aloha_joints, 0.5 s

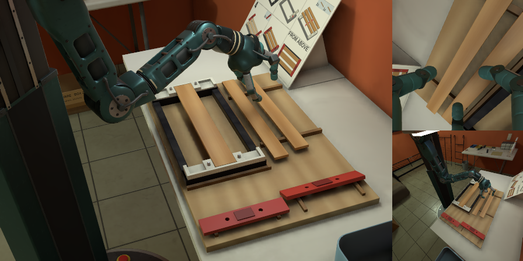R joints -63 7 104 -18 -50 -155, 331 418 917, 21 34 -92, -69 -61 -39, 69, tips 0 -43 153, 37 22 153, -37 22 153. Torso joints 740. Base. Camera 700 -623 1590, -39 70 -59, 90 43 -7
[-1.095, 0.124, 1.815, -0.316, -0.879, -2.697, 0.47, 0.000, -0.043, 0.153, 0.037, 0.022, 0.153, -0.037, 0.022, 0.153, 0.740, 0.000, 0.000, 0.000]

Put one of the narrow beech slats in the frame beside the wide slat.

[-1.075, 0.155, 1.725, -0.333, -0.745, -2.666, 0.47, 0.000, -0.042, 0.152, 0.037, 0.021, 0.152, -0.037, 0.021, 0.152, 0.740, 0.000, 0.000, 0.000]
